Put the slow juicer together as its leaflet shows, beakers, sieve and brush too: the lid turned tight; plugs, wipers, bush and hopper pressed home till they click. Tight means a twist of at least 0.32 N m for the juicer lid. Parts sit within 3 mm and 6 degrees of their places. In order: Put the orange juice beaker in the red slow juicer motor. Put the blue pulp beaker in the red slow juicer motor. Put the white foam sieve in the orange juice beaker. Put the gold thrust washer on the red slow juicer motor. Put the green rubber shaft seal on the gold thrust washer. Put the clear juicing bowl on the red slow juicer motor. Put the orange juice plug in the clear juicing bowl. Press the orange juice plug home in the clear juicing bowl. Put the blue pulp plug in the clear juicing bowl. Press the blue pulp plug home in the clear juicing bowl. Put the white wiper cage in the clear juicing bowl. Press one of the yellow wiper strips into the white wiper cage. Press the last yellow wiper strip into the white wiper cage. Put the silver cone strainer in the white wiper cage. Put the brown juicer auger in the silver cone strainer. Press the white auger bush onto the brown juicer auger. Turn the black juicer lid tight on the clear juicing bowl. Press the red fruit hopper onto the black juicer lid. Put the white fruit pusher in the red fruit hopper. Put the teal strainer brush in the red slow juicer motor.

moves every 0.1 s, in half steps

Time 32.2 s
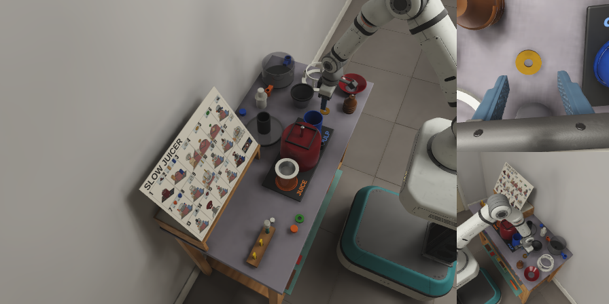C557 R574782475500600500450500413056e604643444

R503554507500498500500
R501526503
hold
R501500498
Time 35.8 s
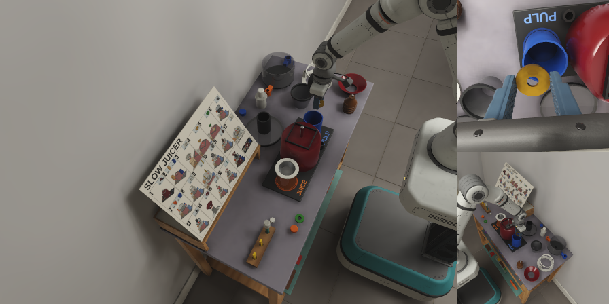C557 R559751449501600500452500413038e611622416

R448452415
R446456414
R448464415
R450472416
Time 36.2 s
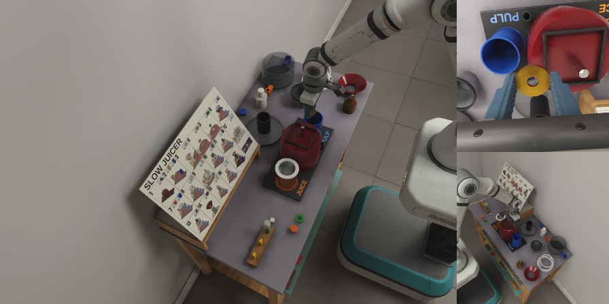C557 R548742432501600500452501413038e611619406

R458486429
R468500450
R482508473
R492506490
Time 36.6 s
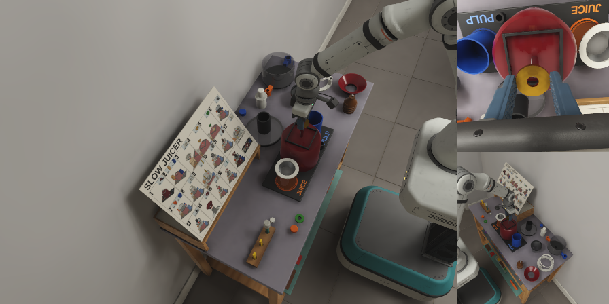C557 R541741421501600500452500413038e608620401

hold
hold
hold
hold
R500510500502500501500
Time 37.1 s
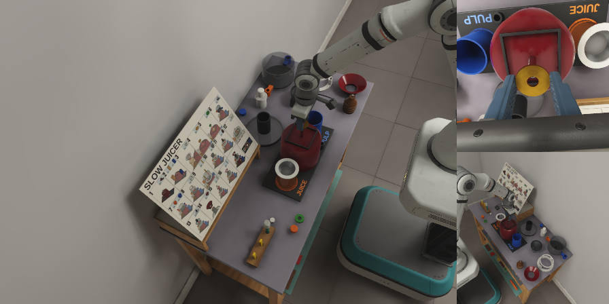C557 R541741421501600500452500413038e608620401

R500518500
R500522500
R500518500
R502514501
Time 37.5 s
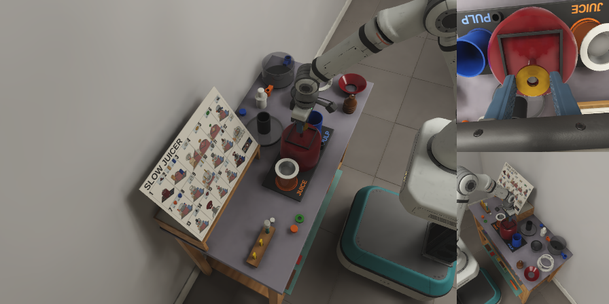C557 R541745421500600501452501413038e605621401

R500512500
R500508500
hold
hold
hold
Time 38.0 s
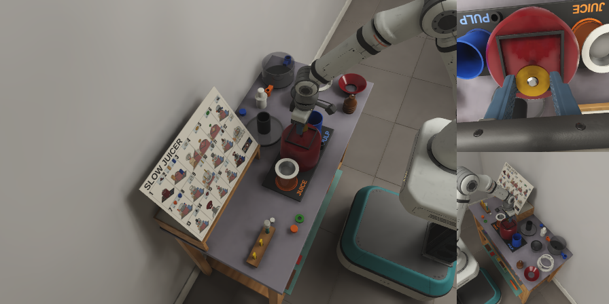C557 R541747421500600501452501413038e604622402

R500512500
R500526500
R500538500
R500542500
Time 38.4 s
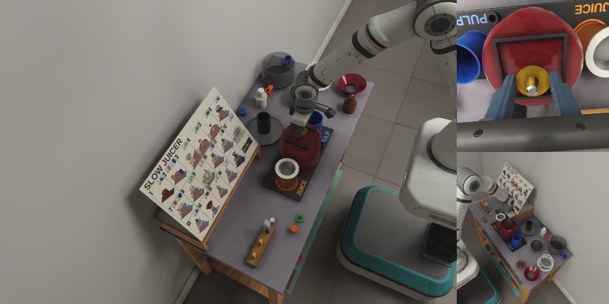C557 R541751421500600501452501413038e602624403

R500540500
R500536500
R500528500
R500518500
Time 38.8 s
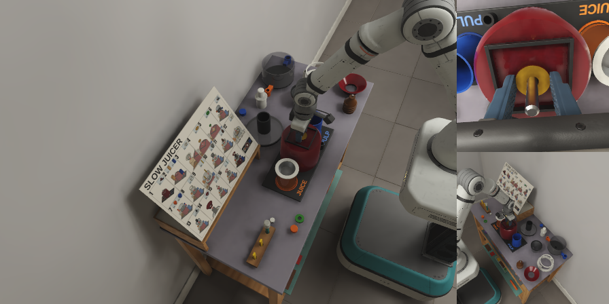C557 R541759421500600501452501413038e597627404

R500508500
hold
hold
R500502500500500500512
hold
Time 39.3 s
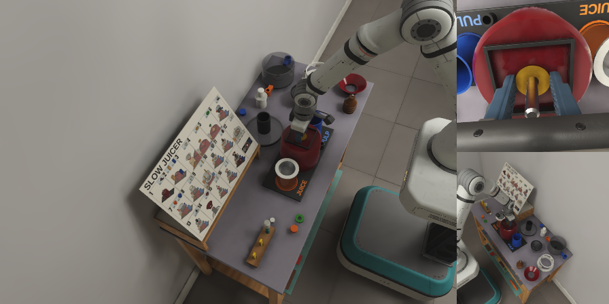C557 R541760421500600500452500412041e597627404

hold
hold
hold
hold
R501484498
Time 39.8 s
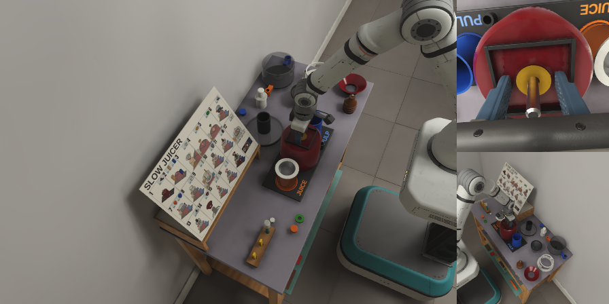C557 R541760421500600500452500412050e597627404

R501464498
R500448500
R500444500
R499442502
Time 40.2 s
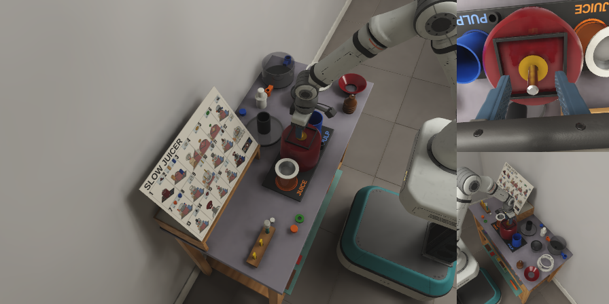C557 R541751421500600501452500413050e602623403

R500442500
R499444490500504500500
R498450474500510500496
R494476451500518500500
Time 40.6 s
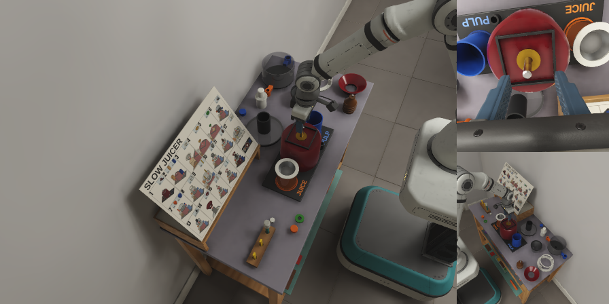C557 R540739418500600501448500415050e609619400

R493504431500528500500
R491534412500534500500
R491554405500536500500
R492566404498536499500
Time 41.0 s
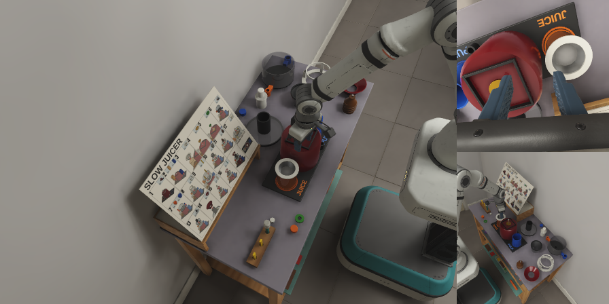C557 R539746400500600502429501429046e605620393

R491570408497536501500
R491574412499534502500
R493576413500534500500
R491578415500534500500
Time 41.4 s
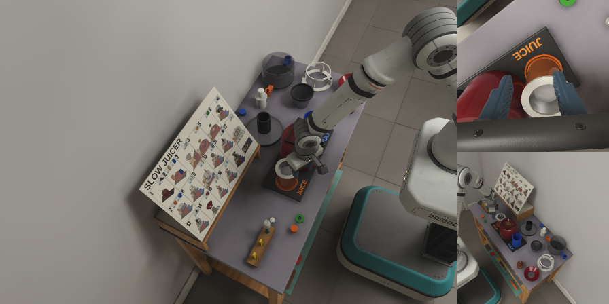C557 R537762382501600501414501449046e594627385

R490580417497532501500
R491582420497530501500
R491582420499530502500
R492582425499528502500
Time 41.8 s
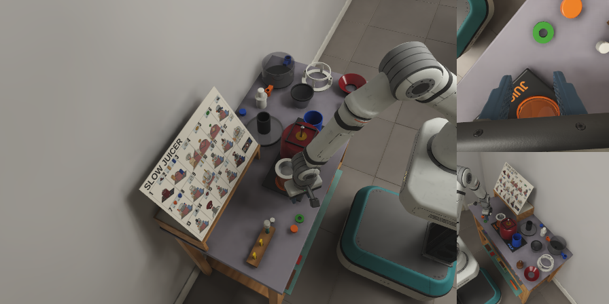C557 R535779365501600501405501469046e583638375

R494578433499526502500
R495566453499520502500
R497548472500512500500
R499524487
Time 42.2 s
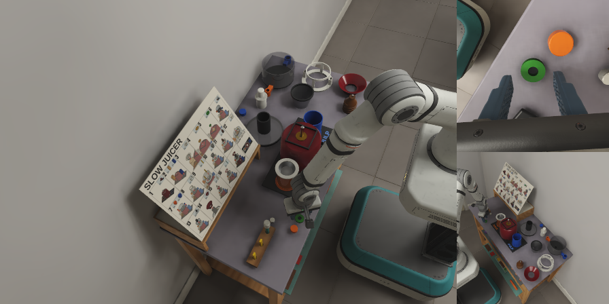C557 R534790357501600501402501480046e576649367

hold
hold
hold
hold
R500512500
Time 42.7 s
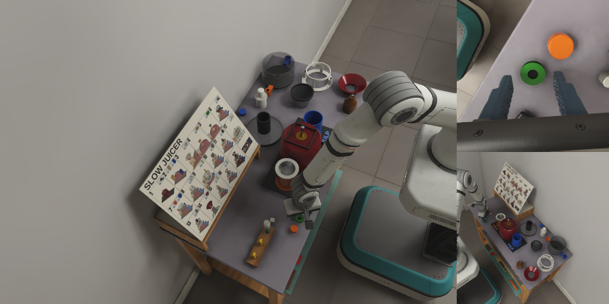C557 R534792356501600501402501481046e576649367

R500524500
R500530500
R500526500
R500514500499500502500
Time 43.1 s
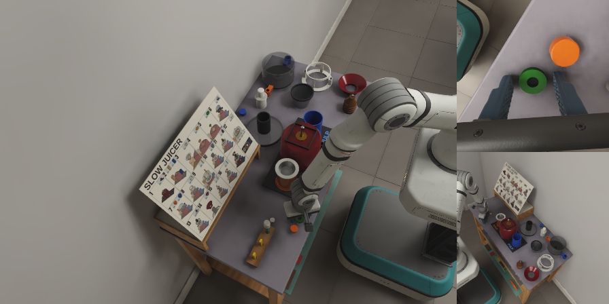C557 R534797356501600501402501481046e573653366

hold
R502500501
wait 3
R500500500500500500497
hold
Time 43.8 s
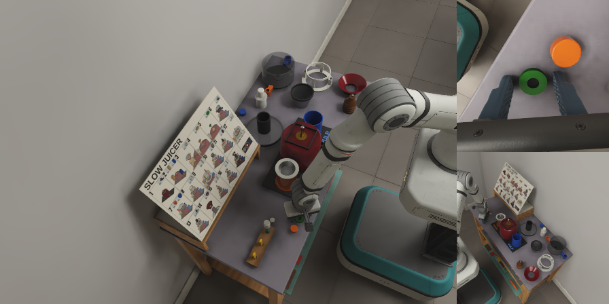C557 R534797356500600500402500481046e573654366

hold
hold
R500498500500500500497
hold
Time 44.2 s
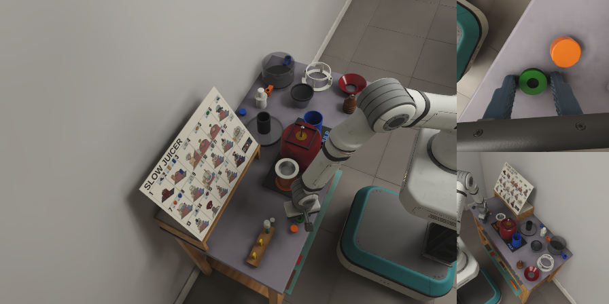C557 R534797356500600500402500481040e573654366

R500500500500500500497
hold
R500500500500500500497
hold
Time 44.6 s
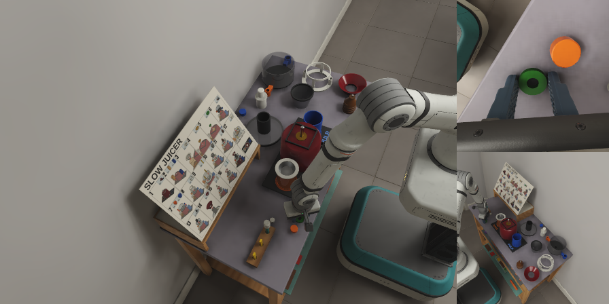C557 R534797356500600500402500481034e573654366

R500498500500500500497
hold
R500500500500500500497
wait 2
R500500500500500500497
hold
R500500500500500500497
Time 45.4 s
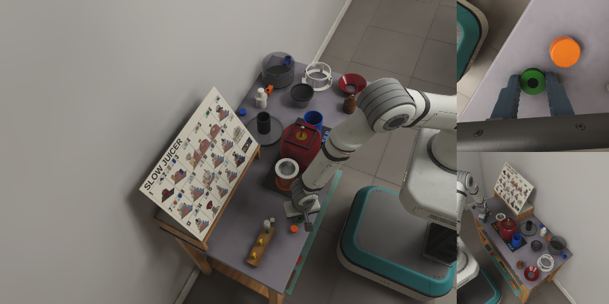C557 R534797356500600500402500481029e573654366

R500490500
R502472501500500500497
R502448508500496500500
R503426521500492500500
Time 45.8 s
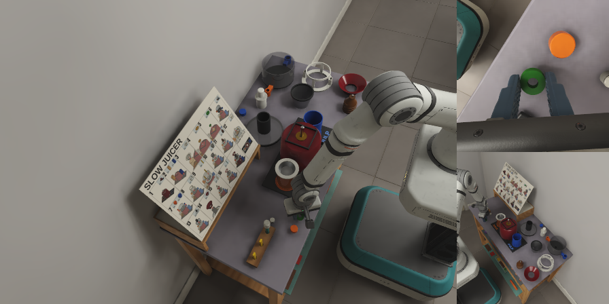C557 R534790357500600500402500479028e576650367

R505414537500486500500
R505412551500482500497
R507414562500476500500
R509418570500472500500
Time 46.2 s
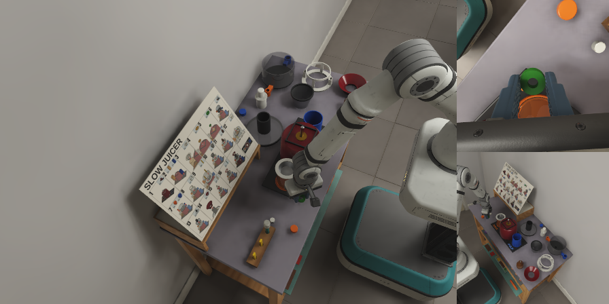C557 R535772368500600500406500465028e585637375

R510422576500470500500
R510426579501470498500
R509430580501470498500
R509434585501468498500
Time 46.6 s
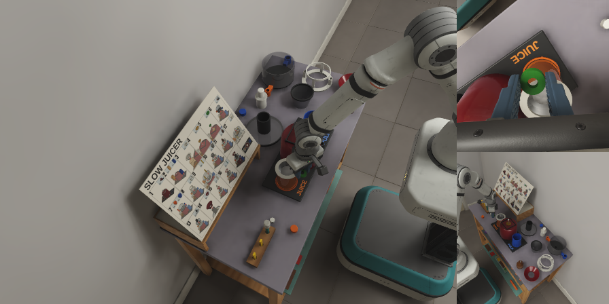C557 R537759382500600500415500448028e595627385

R509436588500466500500
R510438590502464501500
R510442590503464499500
R510448593501464498497
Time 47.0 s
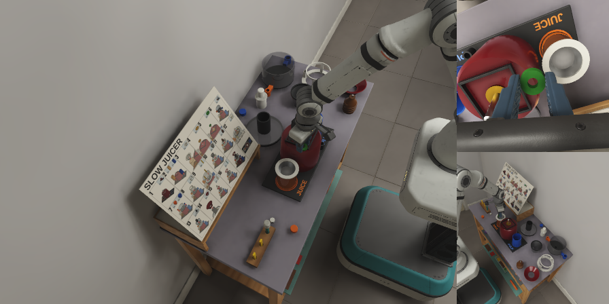C557 R539745403500600500432500426028e604621393

R510456590501466498500
R509466585500468500500
R508484568500472500500
R503504545500480500500
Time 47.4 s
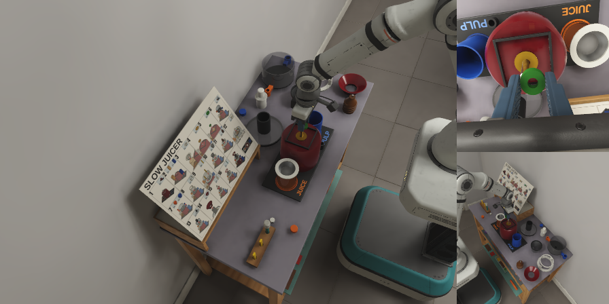C557 R541739419500600499449499414027e609619400

R501512524503490499500
R501508510
hold
hold
hold
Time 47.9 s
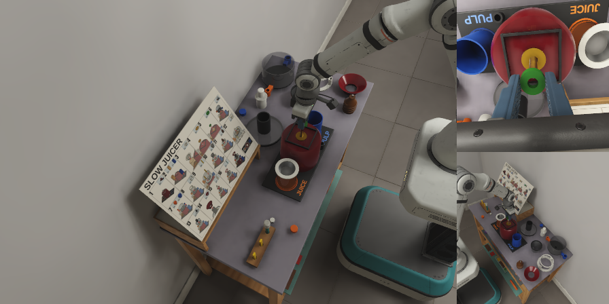C557 R541741421500600500452500413027e608619401

hold
R501510498
R500520500
R498524499
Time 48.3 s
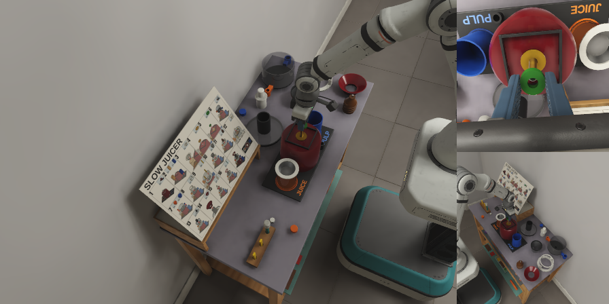C557 R541744421500600500452500413027e607620401

R500520500
R501518498
R500514500
R500514500
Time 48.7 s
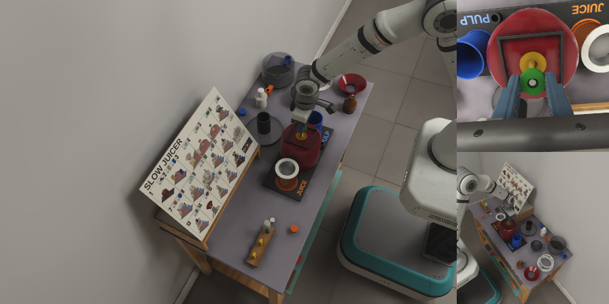C557 R541746421500600500452500413028e605621402

hold
hold
R500518500498500499490
R500530500
R500544500
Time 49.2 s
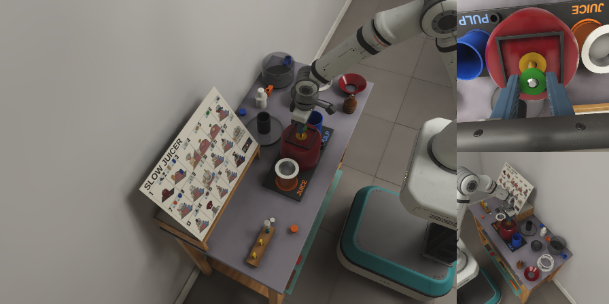C557 R541748421500600500452500412030e604622402

R500554500500500500500
R501560498
R501558498
R501552498
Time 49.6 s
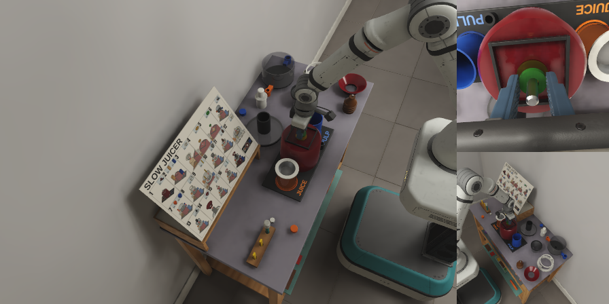C557 R541756421500600500452500412030e599626404

R500544500
R500532500
R502528501
hold
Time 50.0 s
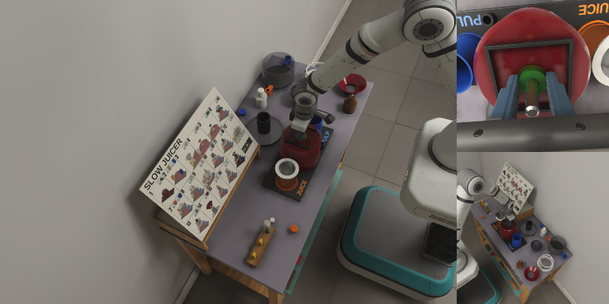C557 R541759421500600500452500412030e597627404

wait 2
R502522501498500499507
R502514501
R502508501
R502504501498500499512
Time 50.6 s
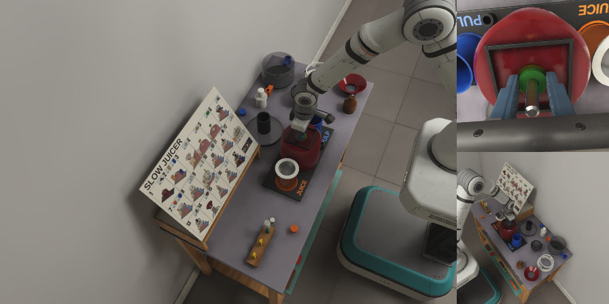C557 R541759421500600500452500412030e597627404

R502502501
R502502501
hold
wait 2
R500484500
